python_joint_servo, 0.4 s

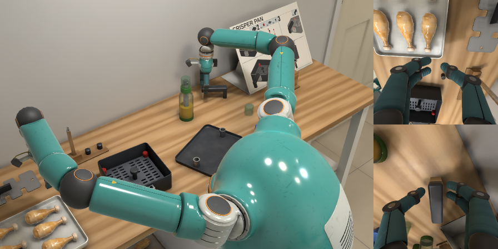R joints 103 103 -82 88 105 -85 67, 472 -518 57, 1 1 -100, 51 -86 0, 42, tips 0 -30 145, 12 29 146, -12 29 146. L joints 126 57 -93 61 -70 93 5, 630 245 120, 0 0 -100, 91 -42 -1, 18, tips 0 18 146, 12 -17 146, -12 -17 146. Torso joints 405. Base. Camera -196 838 1068, 38 -68 -63, -88 -48 -2
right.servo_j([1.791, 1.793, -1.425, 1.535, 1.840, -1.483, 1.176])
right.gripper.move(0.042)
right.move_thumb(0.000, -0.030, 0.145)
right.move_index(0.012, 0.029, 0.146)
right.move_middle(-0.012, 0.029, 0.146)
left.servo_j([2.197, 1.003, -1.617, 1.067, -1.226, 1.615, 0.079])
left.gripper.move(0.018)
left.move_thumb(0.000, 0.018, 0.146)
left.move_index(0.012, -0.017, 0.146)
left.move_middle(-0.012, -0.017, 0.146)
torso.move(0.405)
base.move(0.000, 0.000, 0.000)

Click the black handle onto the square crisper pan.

right.servo_j([1.790, 1.794, -1.424, 1.535, 1.840, -1.483, 1.175])
right.gripper.move(0.028)
right.move_thumb(0.000, -0.023, 0.145)
right.move_index(0.012, 0.023, 0.146)
right.move_middle(-0.012, 0.021, 0.146)
left.move_index(0.012, -0.016, 0.146)
